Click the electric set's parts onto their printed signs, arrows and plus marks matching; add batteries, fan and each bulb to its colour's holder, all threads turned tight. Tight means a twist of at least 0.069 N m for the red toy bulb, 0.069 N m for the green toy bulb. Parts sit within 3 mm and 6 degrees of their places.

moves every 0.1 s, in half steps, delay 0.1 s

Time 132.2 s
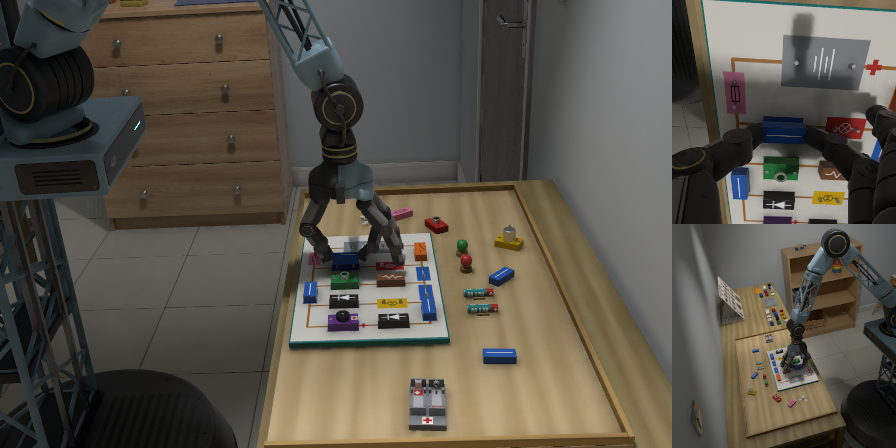C526 R496661560501600500600499498042t500466676i530595676m500532678r470594676e439491559

hold
hold
R500502500
R500506500500502500500
R500508498
R500508498
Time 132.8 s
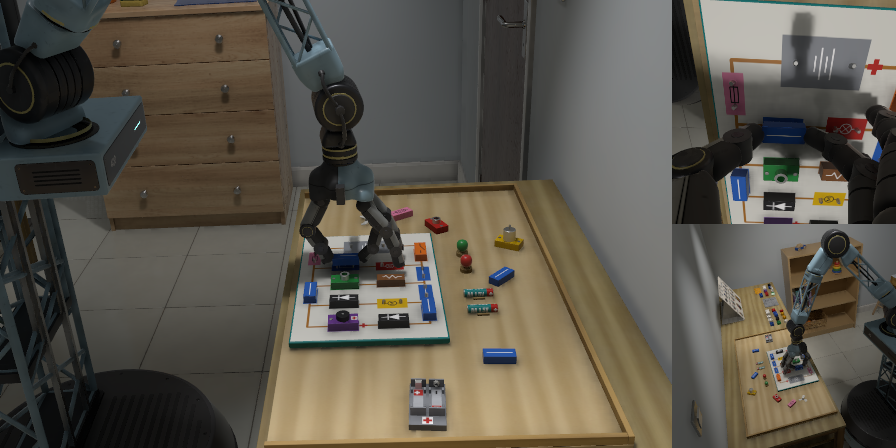C526 R496662560501600500600499497042t500466676i530595676m500532678r470594676e440491559

R500510500
R500512502
R500508500
R500502500
hold
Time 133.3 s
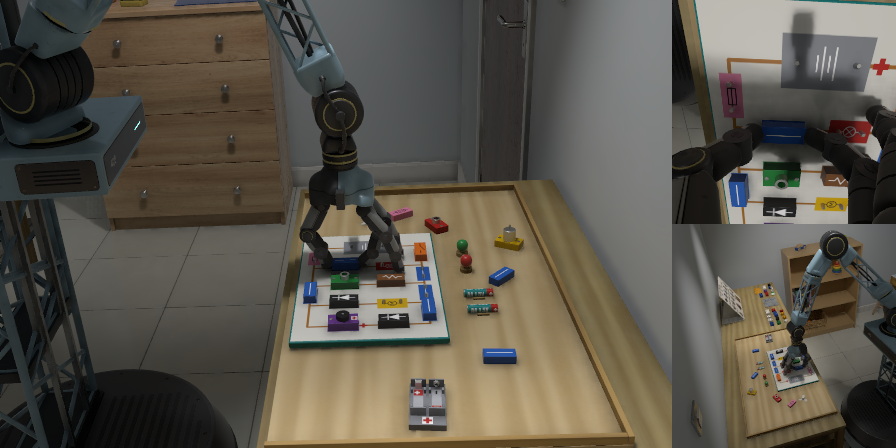C526 R496664560501600500600499497042t500466676i530595676m500531678r470594676e441493559

hold
Rt500509498m500487497
R500500500t500503499m500495499
Rt500499500m500501500
hold
Rt500499500
R500496500t500499500m500501500
R500484500501500496500t500497500i500504498m500503500r500504498
R502474500500500494500t500495500m500505500
R510474499500500494500t500496500i500505498m500503500r500505498
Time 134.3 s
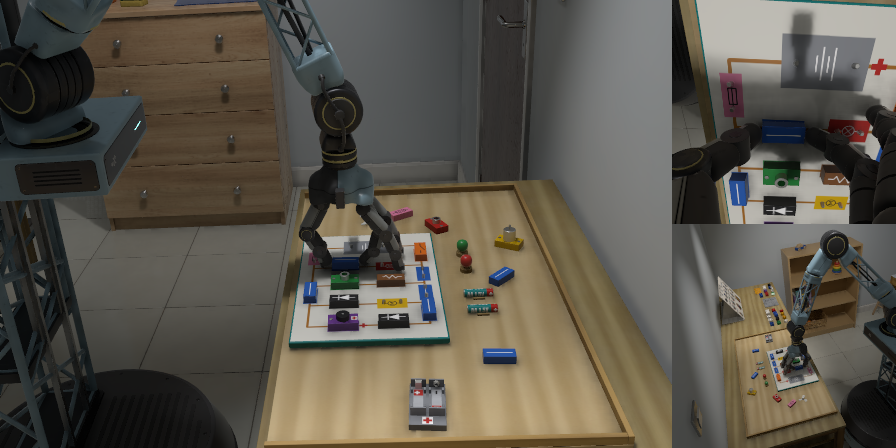C526 R496663560502600500600498497048t500463676i530596676m500534678r470595676e440492559

R521484501500500494500t500498500i500513493r500513493
R532492498i500519488r500515491e500504494
R537498499499500496500i500518488m500501500r500516490e509510494
R535502499i500513491r500512492
R525506500500500498500i500508494r500509494
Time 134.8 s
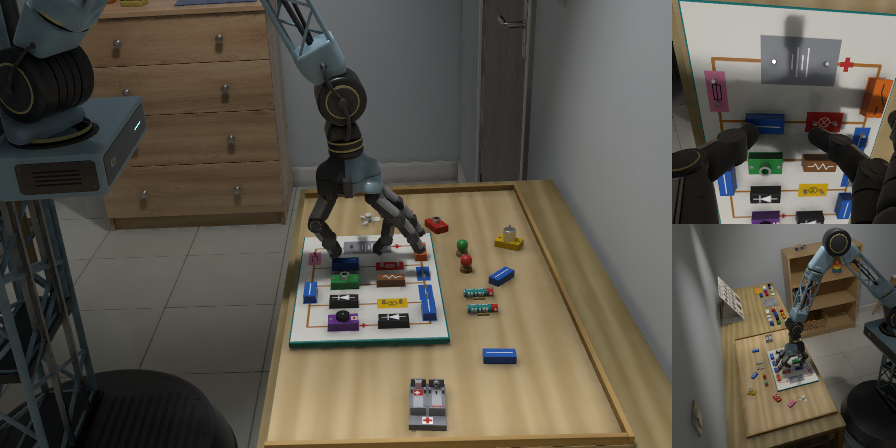C526 R502659560507600500600493497054t500460676i530615664m500537678r470612666e438490559

R514514498i500504496r500507495
R504524499i500502498r500506495
R500530500i500504496
R500540500i500505496
R502540500t500499502
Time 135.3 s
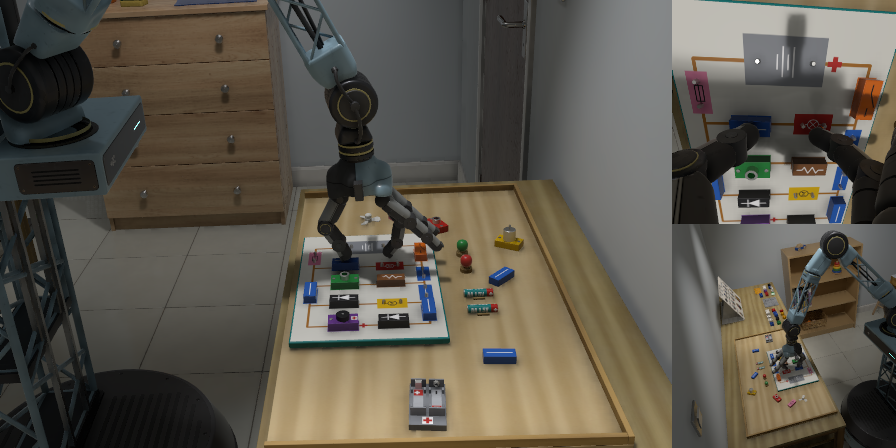C526 R506660560506600500600494497054t500461674i530621660m500538678r470624658e441493558

Rt500498503
Ri500501499
Rt500497504
R502530500t500498503m500499500
R502510500t500502502m500495500
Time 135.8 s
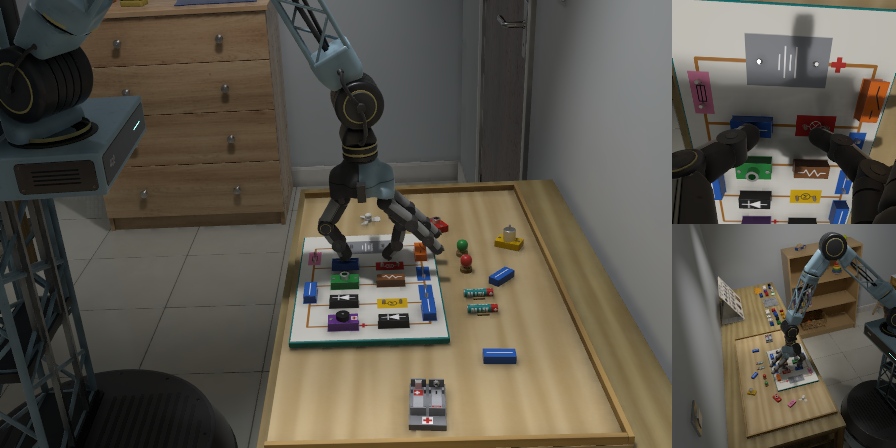C526 R505661560502600500600498497053t500462674i530625657m500538678r470624657e442494558

R504486499t500505502m500492500
R514470497499504490500t500509501m500490500
R527462493500510494500t500504500m500495500
R561474487499520496500t500505500m500496500
R590490481500530500500t500502500i500499500
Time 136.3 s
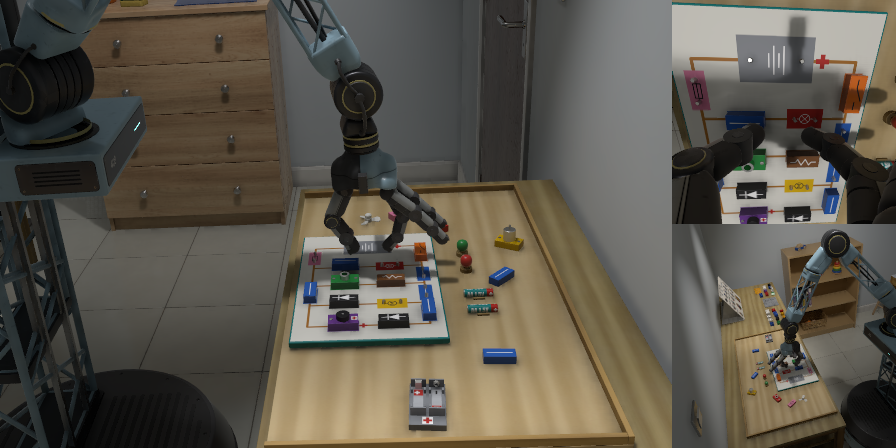C526 R509656560506600500600494493038t500467676i530625657m500529678r470624657e439491559

R606498479501538504500t500505499i500497503m500492498r500497503
R611498476501544504500t500502500i500501500m500499500r500501500
R613498475500546502500t500503499i500500501m500496499r500500501
R614500477500546502500t500500501i500501499m500503501r500501499e560560508
R610502476500544502500e559566504
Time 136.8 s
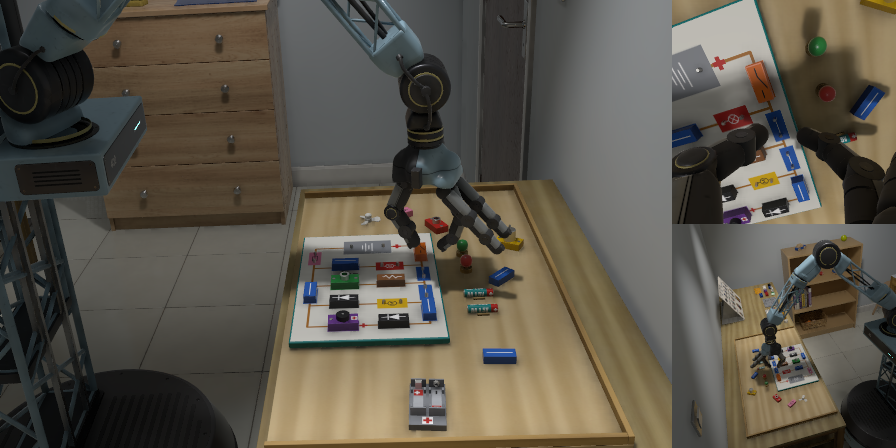C526 R539654554503600499589497455029t500471675i530623658m500524677r470624658e456506561

R605504475500540500500i500501499
R592514481502532500500
R573524486502524500500
R543534489500516500500
R519534495500508498500
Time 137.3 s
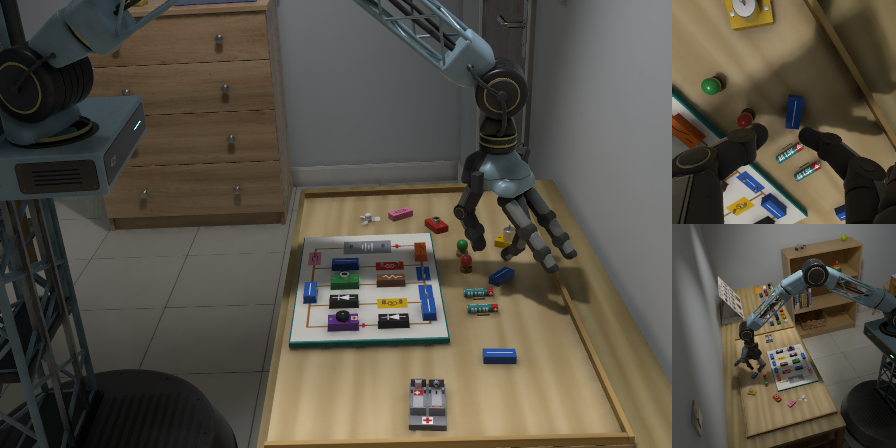C526 R562657549500600501572500430033t500470676i530624657m500526678r470625657e467522562

R504520501
hold
hold
R500500500
R500504500t500503499m500499500
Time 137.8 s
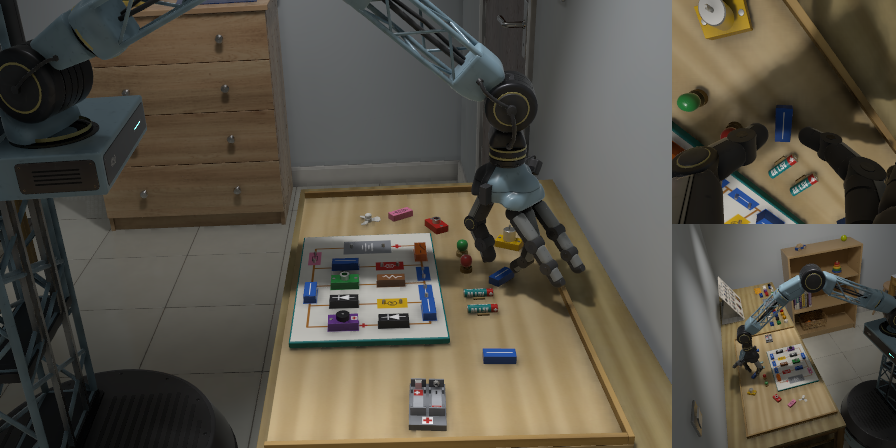C526 R564661549501600500569500428033t500470676i530624657m500527678r470625657e470526562

R500514500t500506499m500496500
R500526500t500506500
R500530498m500496500
R500524498t500504500m500496500
R498512500t500505500m500496500
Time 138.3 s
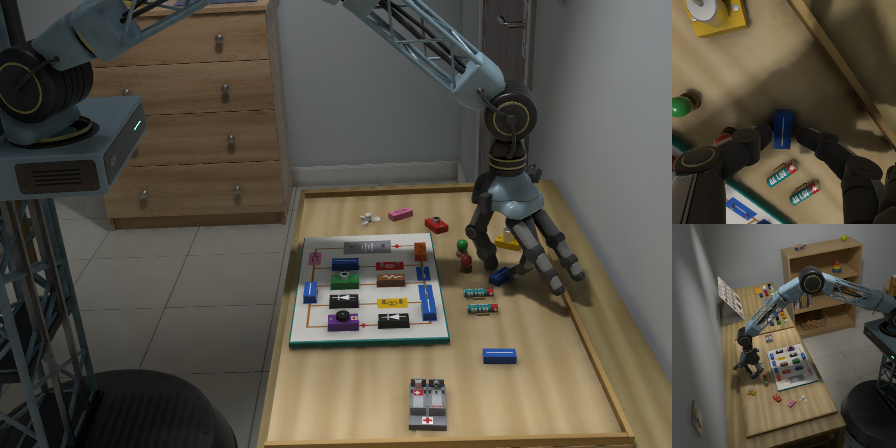C526 R564666549501600500569500428024t500476676i530624657m500523678r470625657e471529562

Rt500505500m500496500
R500500500t500501500m500499500
Rt500503499i500498502m500493498r500498502
Rt500507497i500493506m500486495r500493506
Rt500511496m500482493
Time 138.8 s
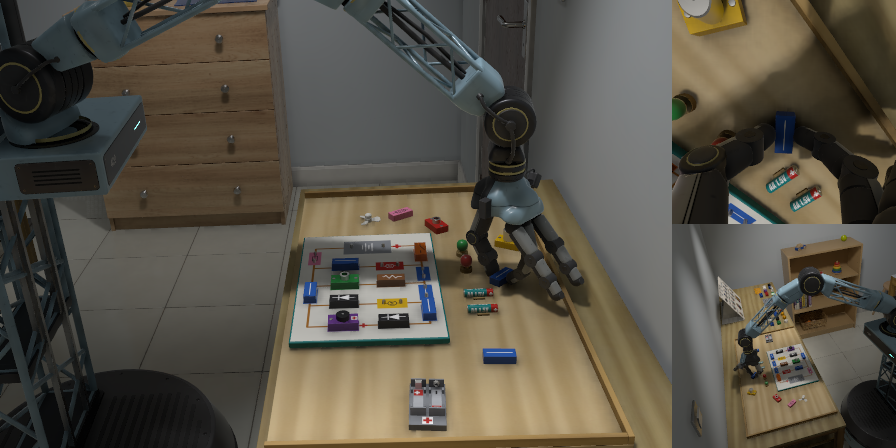C526 R564667549501600500569500428017t500479676i530624658m500520678r470624658e471529562

Ri500492506m500484493r500492506
R500494500t500512496i500492506m500483494r500492506
R495474497500494500500i500492506r500492506
R484456494500484500500i500492505r500492505
R450452484500464500500i500492505m500483493r500492505
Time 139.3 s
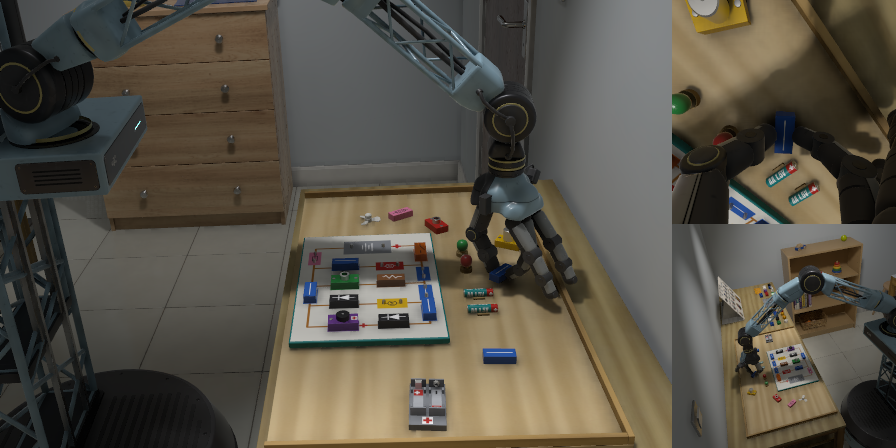C526 R564664548501600500572499430015t500480676i530611668m500519678r470611667e471528562

R416462472500446500500i500492505r500492505
R396478463500434500500i500492505m500482493r500492505
R393492461500430502500e433446439
R402502465500438502500
R418504469500452502500
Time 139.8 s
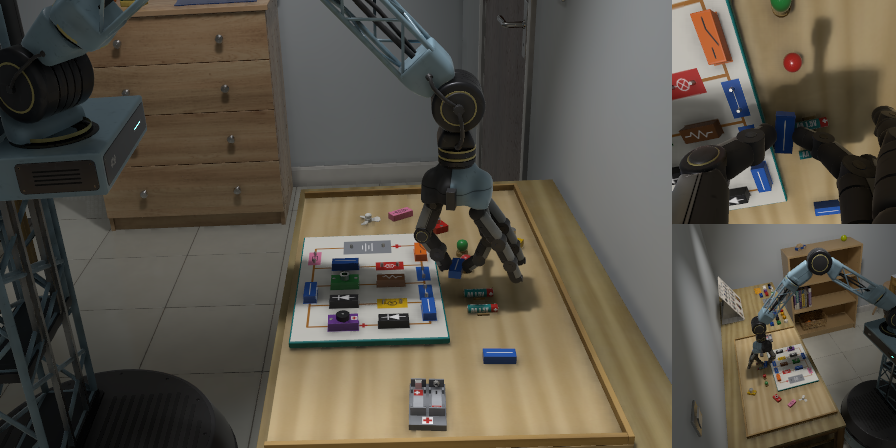C526 R538658538502600500598498482015t500480676i530600675m500519678r470600674e453509548

R444514481500470502500
R468524489500484502500
R487520497
hold
R500500500
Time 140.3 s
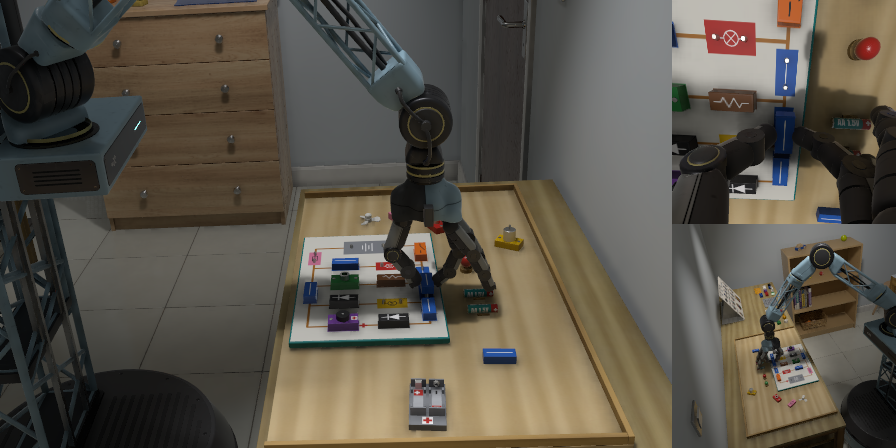C526 R530661535501600500600499498015t500480676i530599675m500519678r470600675e449508544

hold
R500500500
hold
R500498502
R500498502
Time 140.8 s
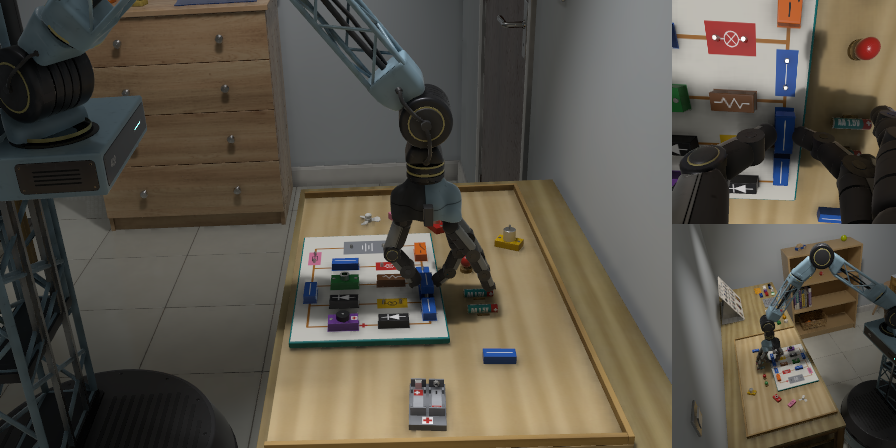C526 R530661535501600500600499497015t500480676i530599675m500519678r470600675e450508544

hold
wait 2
R498502500
R498506499
R498508499
R500508500
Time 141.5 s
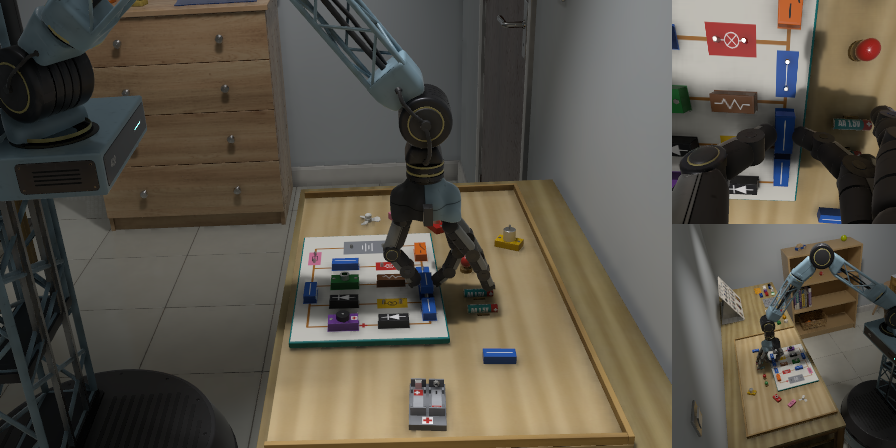C526 R529661536501600500600499497015t500480676i530599675m500519678r470600675e450508544

R500510500
R500512500
hold
hold
Rt500508497m500487495r500499500
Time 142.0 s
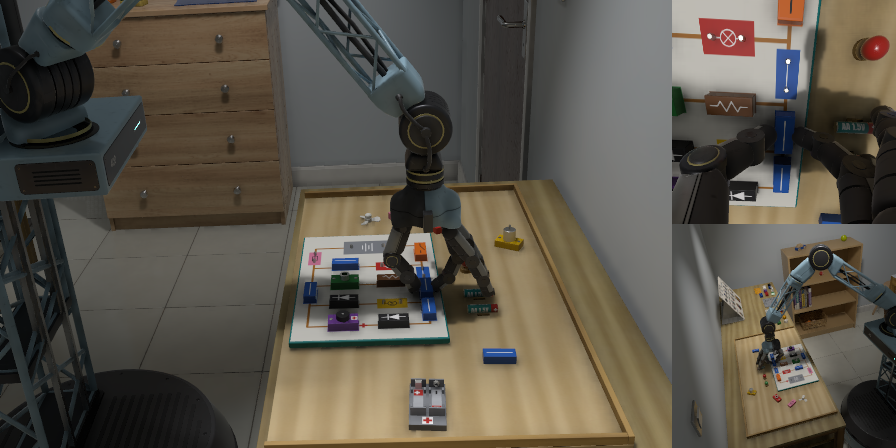C526 R529664536501600500600499497015t500480676i530599675m500519678r470600675e451510544

R500500500t500503499m500495499r500499500
Rt500499500m500501500r500501500
Rr500501500
R500500500t500499500
R500496500t500499500m500501500
R498484500499500496500t500497500m500503500
R500474500500500492500t500492500i500508495m500507500r500508495
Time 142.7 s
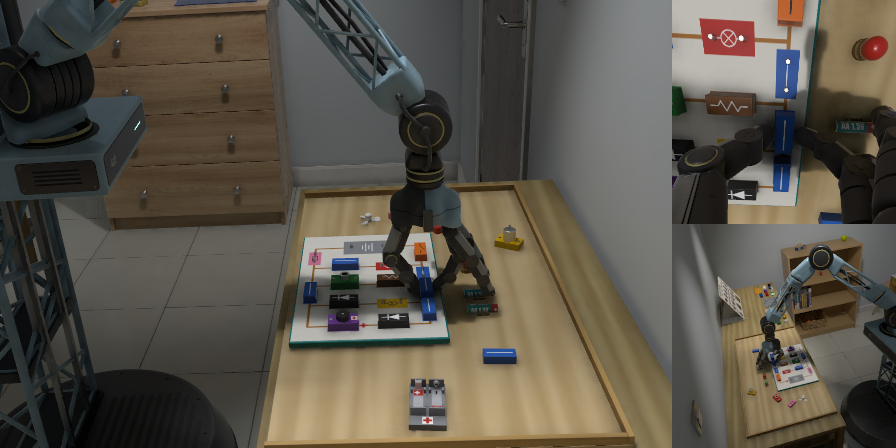C526 R529663536501600500600499497020t500478676i530599675m500521678r470600675e451509544

R515474500500500492500t500493500i500514491m500506500r500513492
R531484498500500492500i500519487r500514491
R537496499t500498500i500515489m500501500r500513490
R529504499i500511491r500511492
R516516500500500498500i500507495r500509492
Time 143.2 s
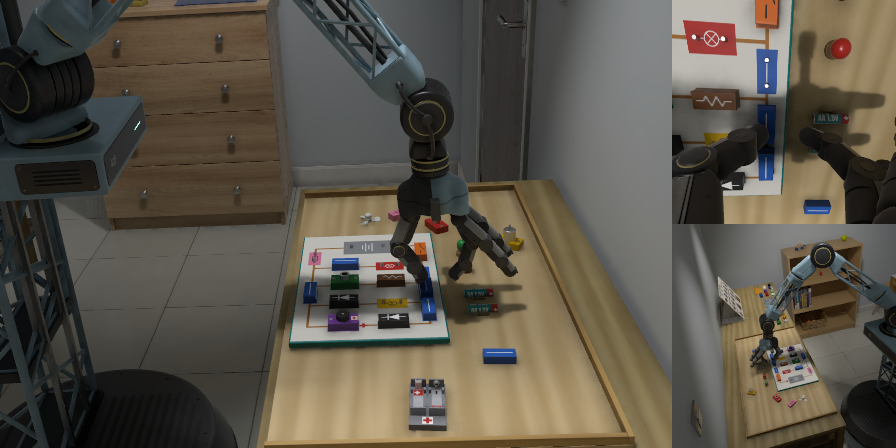C526 R535659535507600500600493497033t500471676i530619662m500527678r470616664e449507544

R504524501r500506495
R500532500i500502498r500504497
R500540500
R502540500i500501499
hold
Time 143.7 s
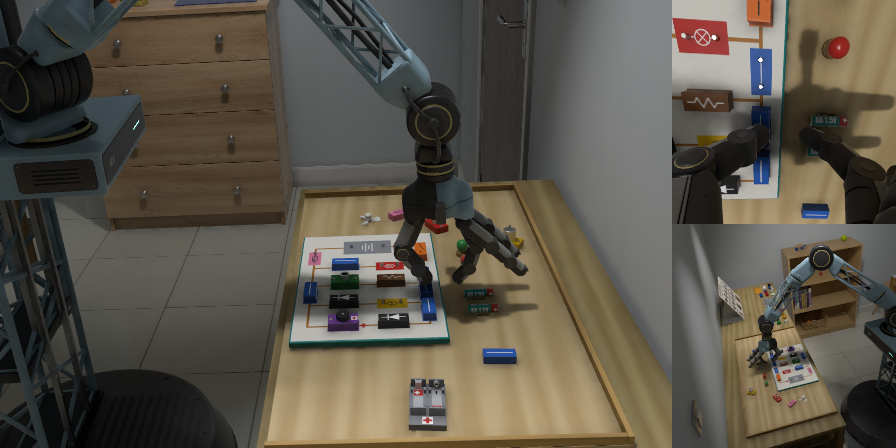C526 R536661535506600500600494497031t500473674i530624657m500527678r470625657e451510545

Rt500498503
Rt500497504
R502534500
R502512500t500497504
R503488497t500497504
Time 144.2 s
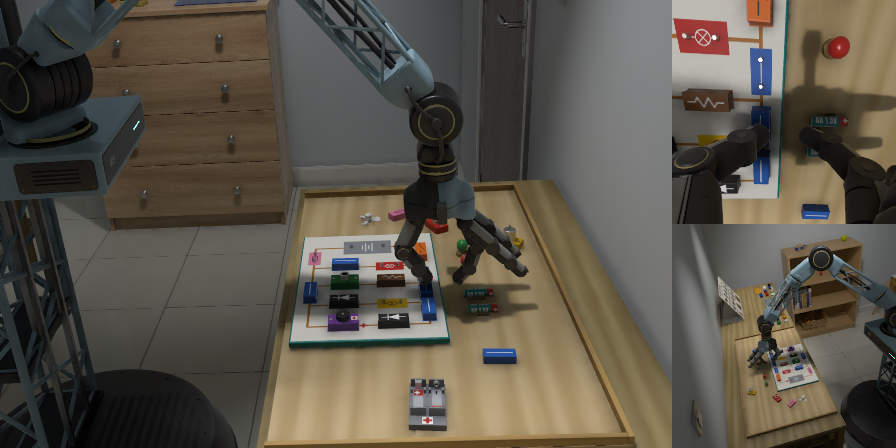C526 R536660535505600500600495497032t500472675i530625657m500527678r470625657e452510545

R505474486500512494500
R509464471499528496500t500499501e487484499
R517474446500550500500t500501499
R524490424500570502500t500502498
R527498419500580502500
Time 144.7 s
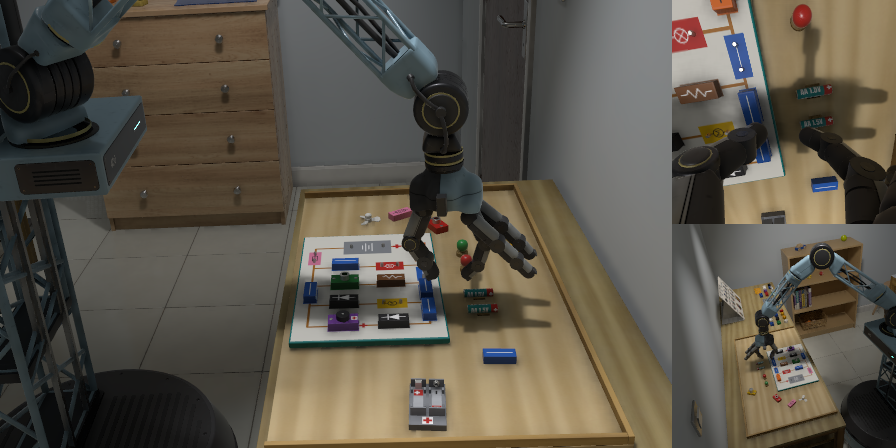C526 R539654527506600498595494470034t500470677i530625657m500527678r470625657e450508545

R526498423500582502500
R524498426502582501500
R524502424502582501500
R524502424502580501500
R526502425502580500500
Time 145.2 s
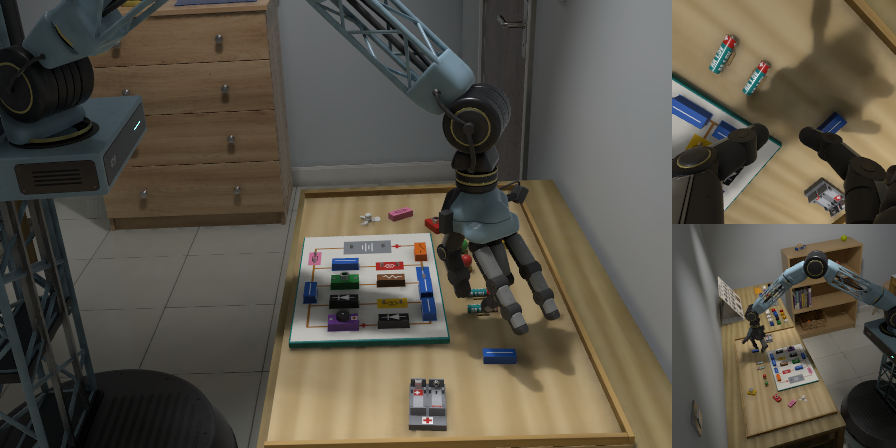C526 R546654506502600499547498412032t500471676i530625657m500527678r470625657e457517545

R524512424500574500500
R522524431500562500500
R514534457502542500500
R506534482500524500500e509532485
R500522494e499514490
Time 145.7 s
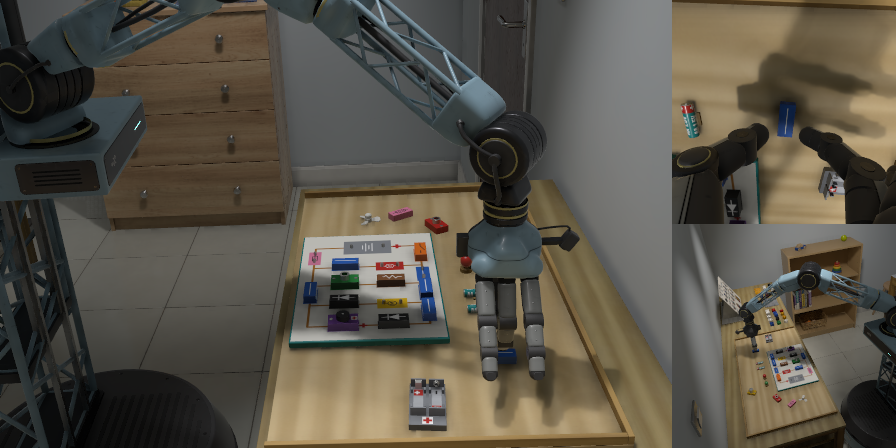C526 R552660490500600500492500400032t500471676i530625657m500527678r470625657e465534541

R501508498500502498500e498502499
R500500500
hold
Rt500502500m500498500
R500512500t500505500m500495500
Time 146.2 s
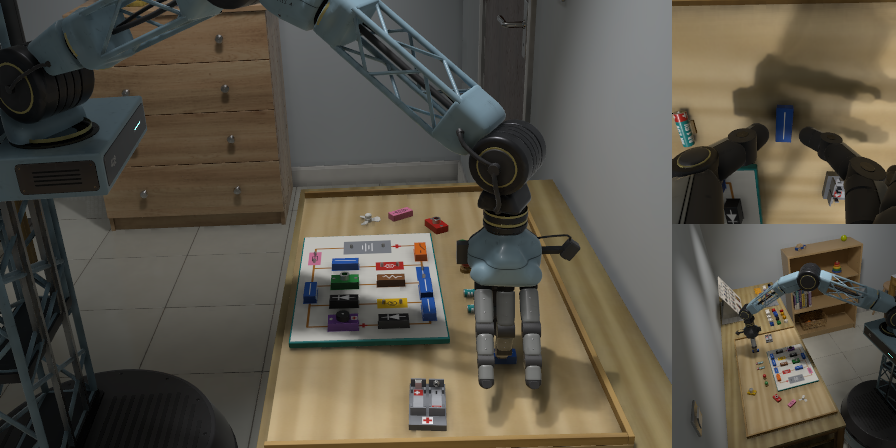C526 R552661490501600500491500400032t500471676i530625657m500527678r470625657e465534540

R500526500t500505500m500495500
R500530500t500505500m500495500
R500524500t500505500m500495500
R500512500t500505500m500495500
Rt500505500m500495500
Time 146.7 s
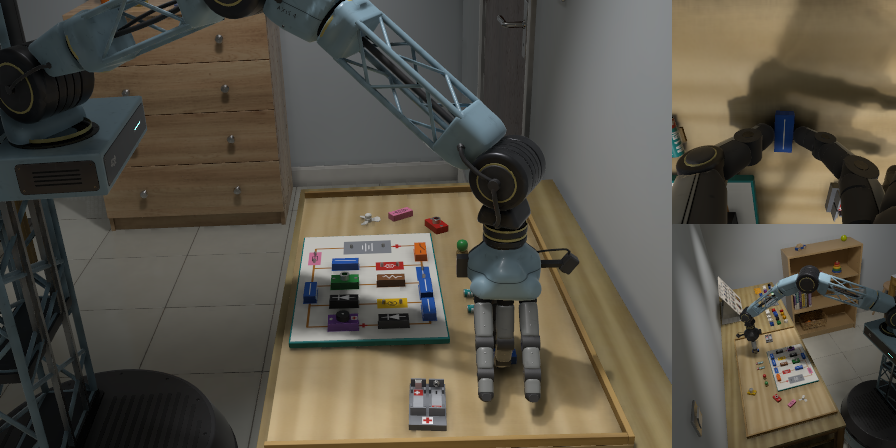C526 R552667490501600500491500400019t500478676i530625657m500520678r470625657e466537540

Rt500502499i500499501m500496498
R500502500t500506497i500496504m500489495r500497503
Rt500510496i500493506m500483493r500493506
Rt500511496i500492506r500492507
Ri500492506m500483494r500492506
Rt500511496i500492506r500492506
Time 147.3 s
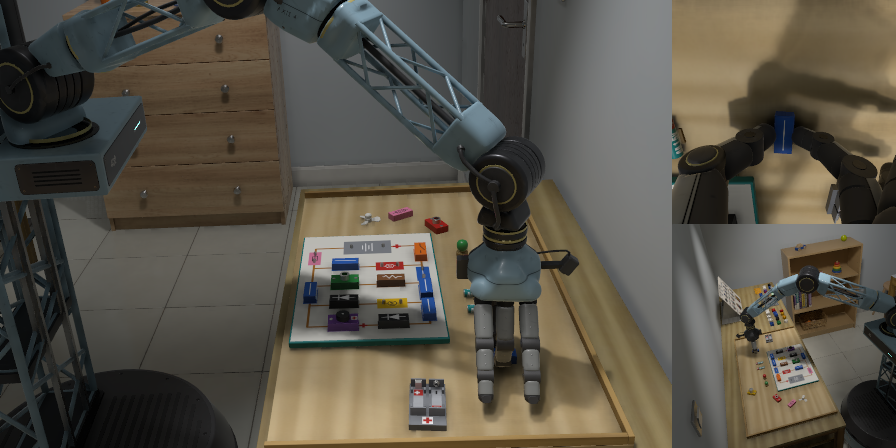C526 R552667490501600500491500400016t500479676i530618662m500518677r470619662e466538539

Ri500492505r500492506
Ri500492505r500492505
R500502498i500492505r500494504
Ri500492505
R500502498i500492505r500495502
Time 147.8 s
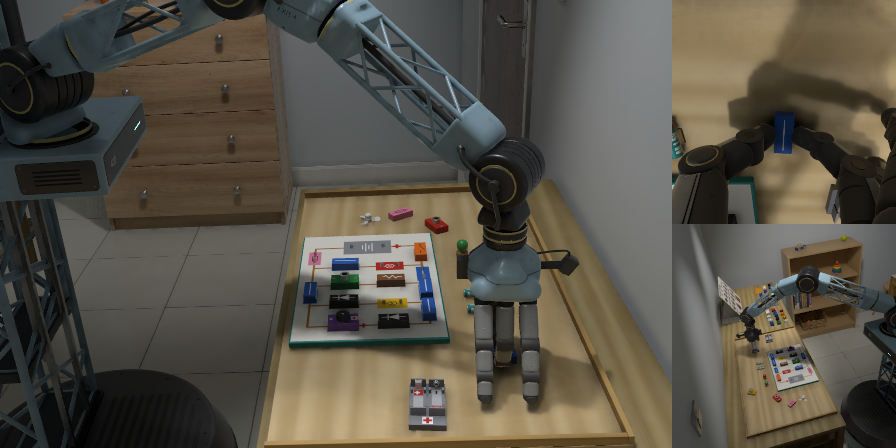C526 R552667490501600500491500400015t500479676i530605671m500518678r470607671e466538539

Ri500492504r500496502
Rr500496502
Rr500495503
R499488502498504500500i500498501r500495502
R498464507498512500500
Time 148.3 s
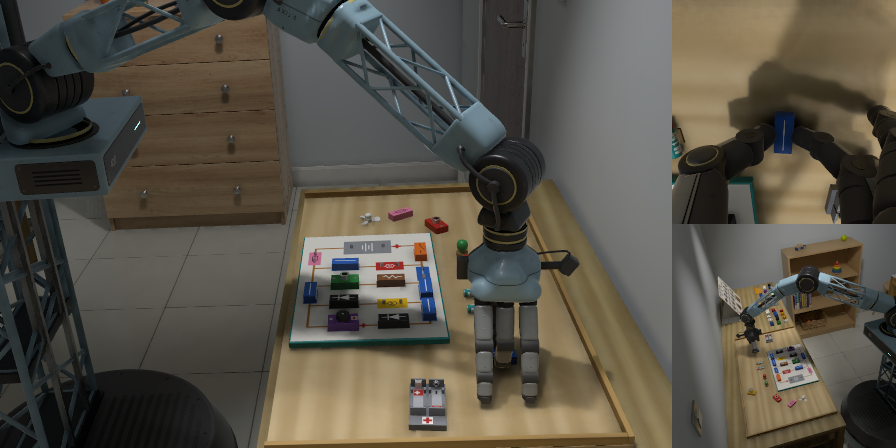C526 R552667490501600500491501400015t500479676i530596676m500518678r470601674e466538539

R490448534500528500500
R475448570500548500500i500499500r500497501
R466464601500566500500
R461482615500578500500
R458496620500586502500
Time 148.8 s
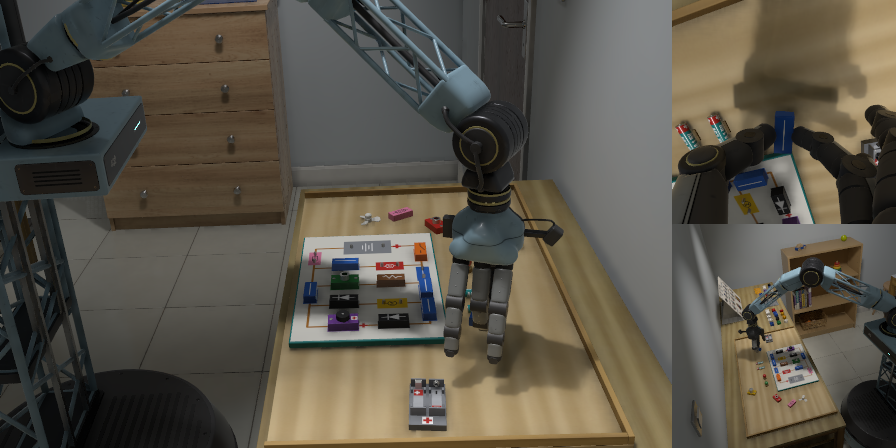C526 R547657503502600500458501409015t500479676i530594676m500518678r470595676e464523552

R458500620500588502500
R458498620500588502500e494456598
R458500620500584502500e492462599
R462502611500574502500
R468504601500560502500
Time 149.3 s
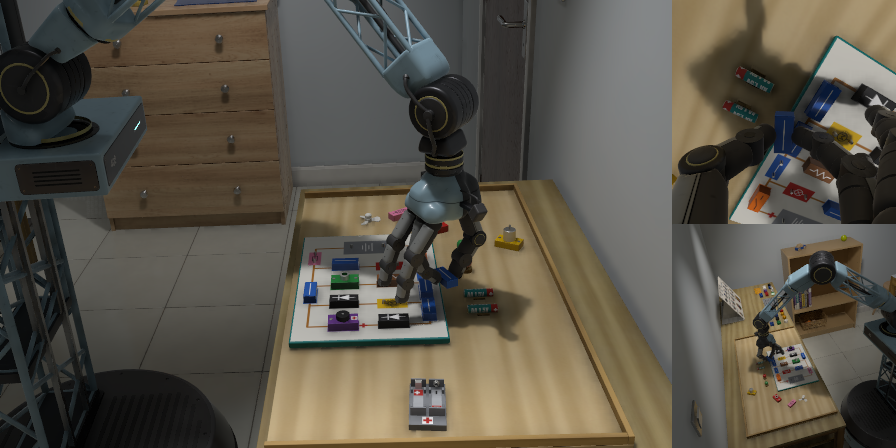C526 R535657537502600500404502474015t500479676i530594676m500518678r470595676e461507584

R474512575500542502500
R485524545500524502500
R493526520502512501500
hold
R498502500500500500500
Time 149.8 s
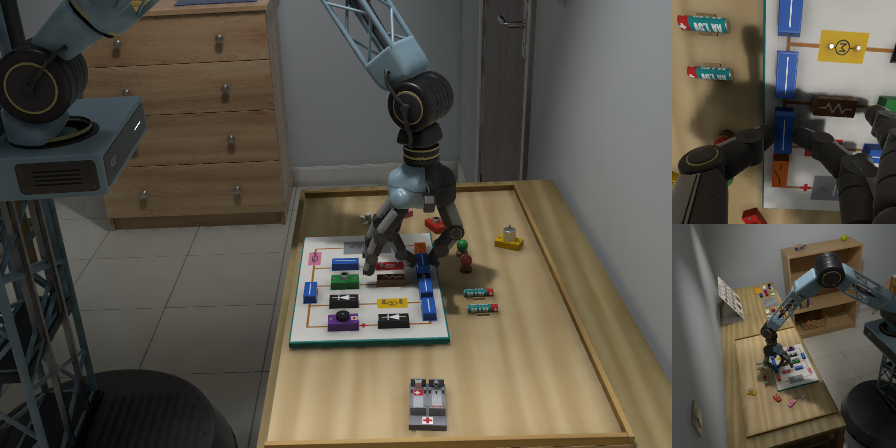C526 R530661552501600500400501502015t500479676i530594676m500518678r470595676e462507593

hold
hold
hold
R502502500
R502504501
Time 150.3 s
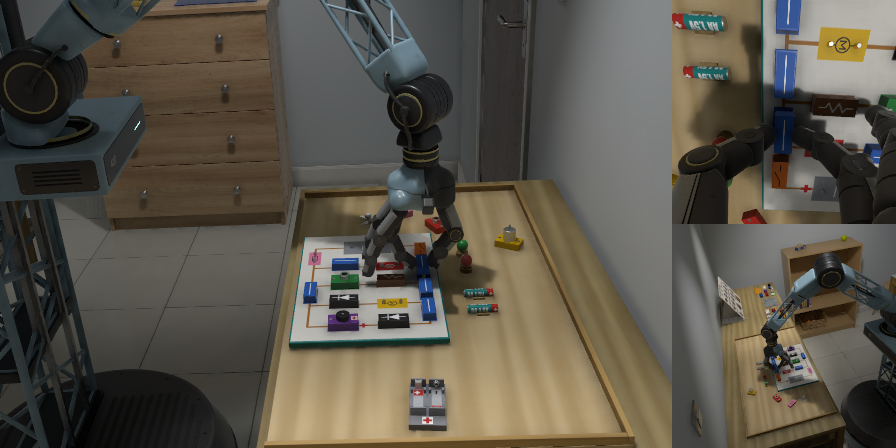C526 R530661552501600500400501502015t500479676i530594676m500518678r470595676e462507593

R502508501
R500508500
R500510500
R500512500
hold
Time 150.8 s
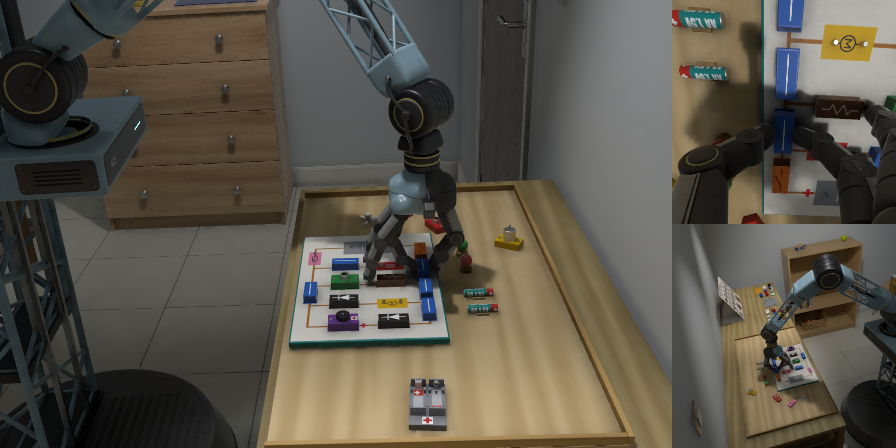C526 R530664552501600500400501502015t500479676i530594676m500518678r470595676e463509593

hold
Rt500508497m500488495
R500500500t500503499m500496499
Rt500499500m500501500
hold
Rt500499500
R500496500t500499500m500501500
R502484500500500508500t500497500m500503500
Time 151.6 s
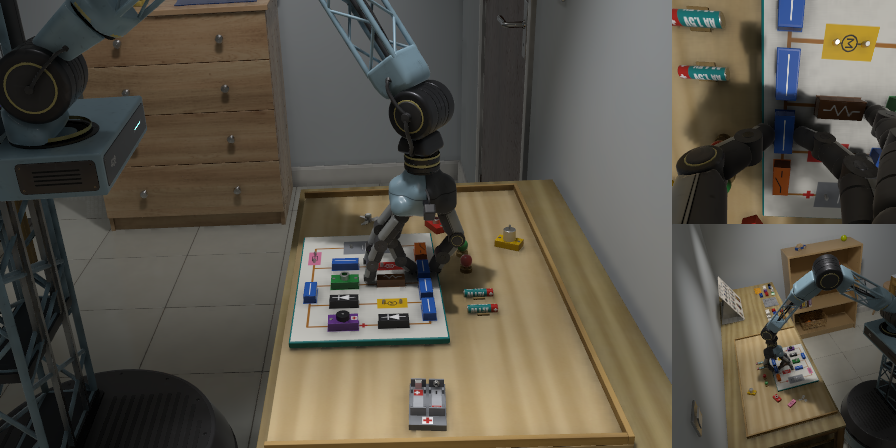C526 R530664552501600500400501502019t500478676i530594676m500520678r470595676e463509593

R500472498502500514500t500493500i500510495m500507500r500510495
R488472501501500518500i500517491r500519489
R473480501501500518500t500496500i500517491m500504500r500520488
R469494502502500514500i500516489r500518488
R473504501500500508500i500514490r500512491
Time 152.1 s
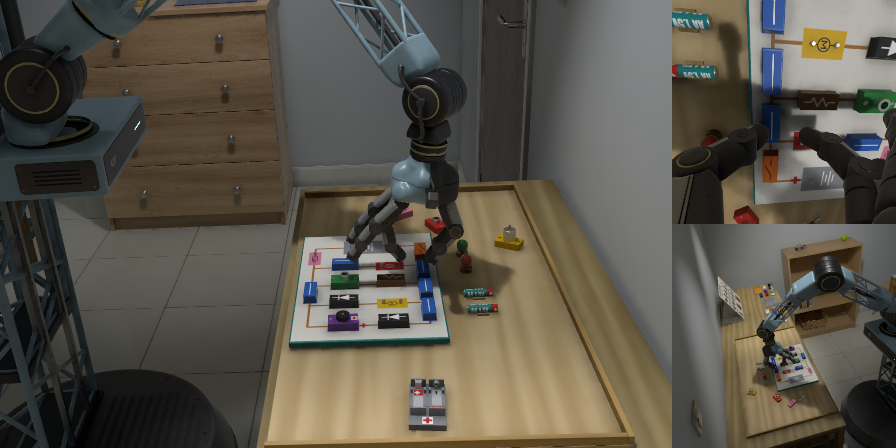C526 R526658552488599500401488502032t500471676i530611667m500527678r470613665e464510596

R484516500i500511492r500508494
R494524501i500506495
R498532500r500502498
R496542501
R492540502t500495503i500501499r500501499
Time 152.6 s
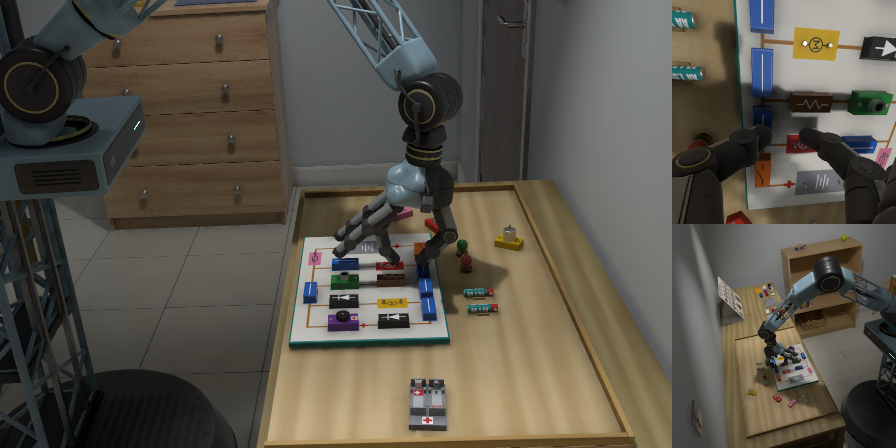C526 R525660552488599500401488502028t500476673i530624658m500527678r470623659e464510596

Rt500493505r500503497
Rt500491506
Rt500490506r500504496
R488532501t500486506m500503500
R488510501t500483506m500504500
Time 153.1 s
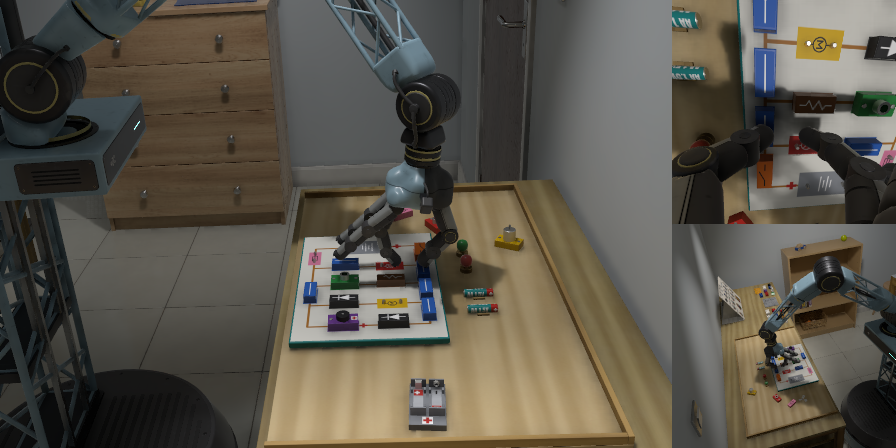C526 R525661552490599500401490502027t500476673i530624657m500527678r470621660e464510596

R489486505t500481506m500503500
R500472516500496506500t500483505
R513466536500492502500t500489502
R525474568501484498500t500503498
R537488596500478494500t500508497e488488540
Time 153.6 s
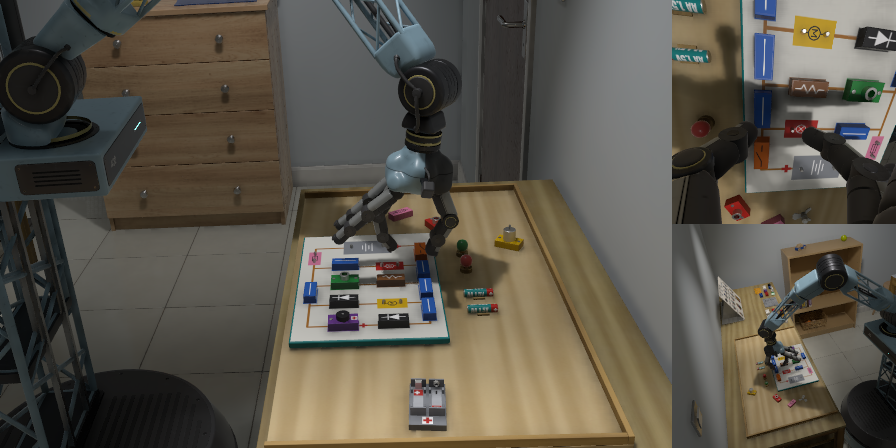C526 R526654560488599500401488496048t500459679i530624657m500530678r470621660e461506601

R543496613500474492500t500508497e489490546
R542498617501470489500t500505498e489492546
R542500615501468489500t500503499e490496544
R541504613503470489500
R538512600504476491500
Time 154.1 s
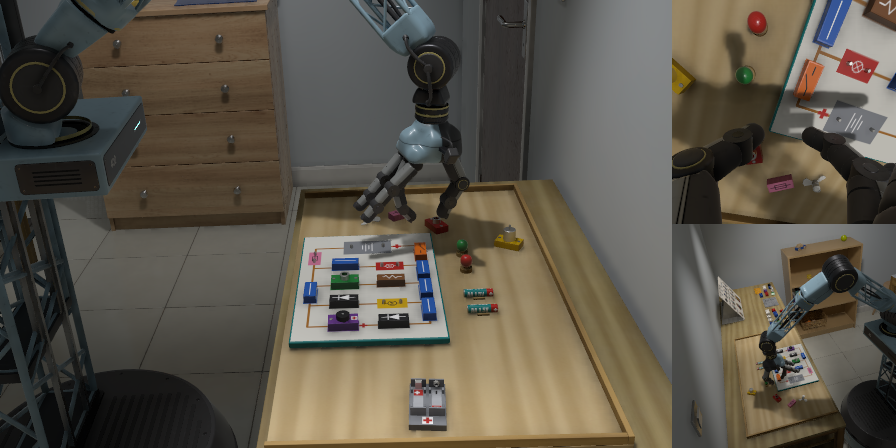C526 R536654588496600499404496472040t500466676i530624657m500530678r470621660e458505611

R531522581502482493500
R519532551501488496500
R508534525501494496500
R501524504501498498500
hold
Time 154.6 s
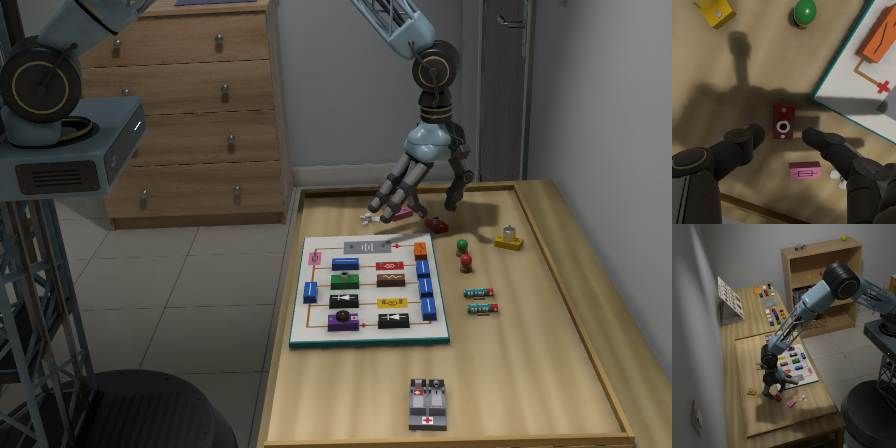C526 R542661603501600500408501460040t500467676i530624657m500530678r470621660e460509618

hold
hold
R500516500t500502500m500498500r500503497
R500532500t500505500m500495500
R500534500
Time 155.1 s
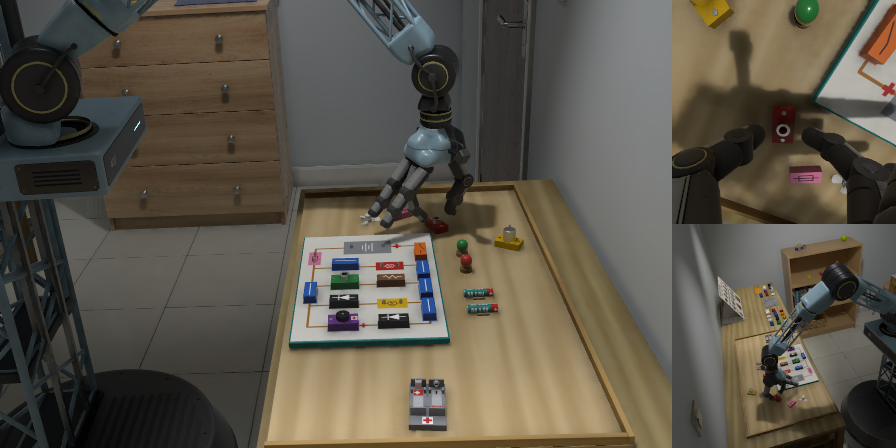C526 R542664603501600500408501460036t500469676i530624657m500529678r470621661e462512617

R500526500t500505500m500495500r500504496
Rt500505500m500495500
R500504502t500505500m500495500
Rt500505500m500495500
Rt500502500m500497499
Rt500505498i500496504m500490496r500502498
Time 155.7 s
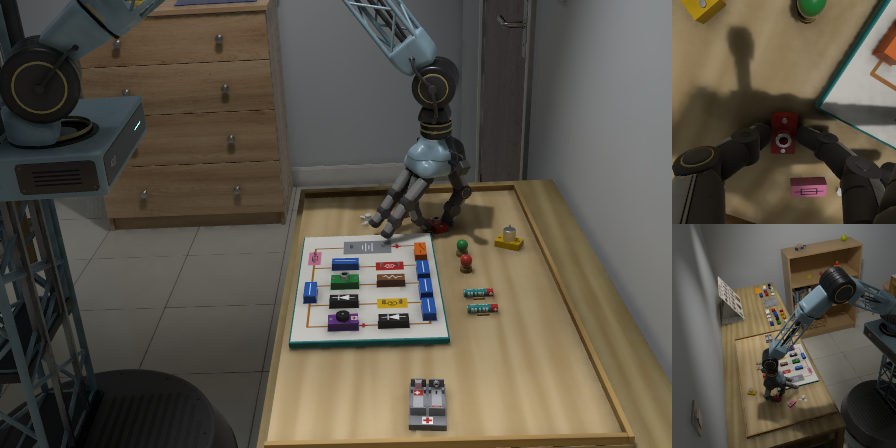C526 R542667603501600500408501460025t500474676i530624657m500523678r470620661e464514617

Rt500509496i500493506m500484493r500498502
R498500500t500511496i500493506m500482493r500494504
R498494499500498500500i500492506m500483494r500493505
R497474495500492500500i500492506r500493505
R492454485500482500500i500492506r500492505
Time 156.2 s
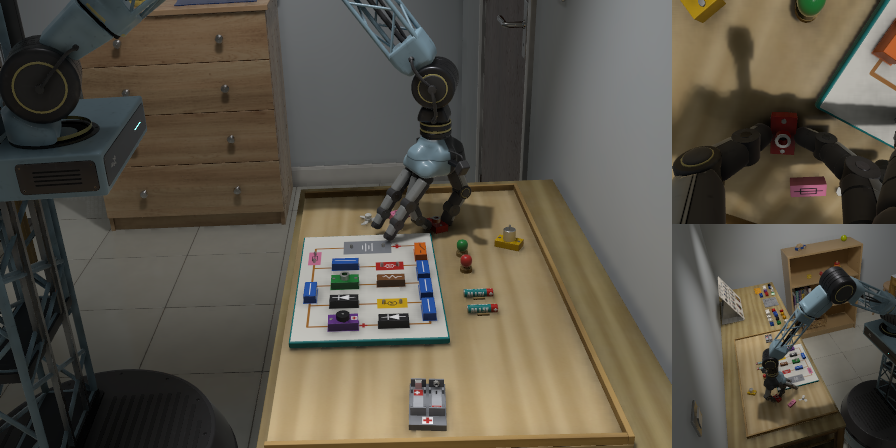C526 R541667603501600500409501459022t500475675i530617664m500521677r470614666e463513617

R473448457500464500500i500492505r500492505
R454458425500444500500i500492505r500493504
R443474405500430502500t500511496i500494504r500493504
R440490402500424502500i500493504r500494503e476462397
R440500402500422502500i500496502r500495502
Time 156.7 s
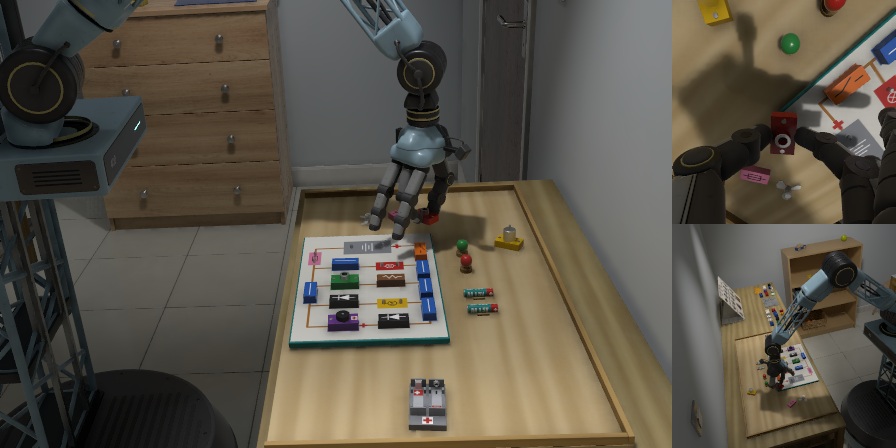C526 R533657589501600500432501427022t500475675i530605672m500521677r470603673e456502604

R440500402500426500500
R442502411500436502500i500498501r500496502
R450504424500448502500
R465516445500466500500i500497501r500497501
R481526468500480500500
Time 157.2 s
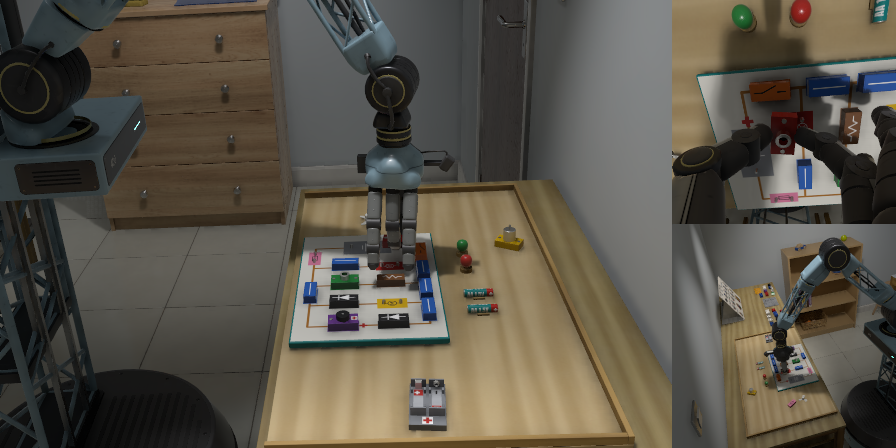C526 R518657564501600500488500401022t500475675i530600674m500521677r470596676e450495579

R493522487
R499510496i500497501
hold
R498500500500500500500
R500500502
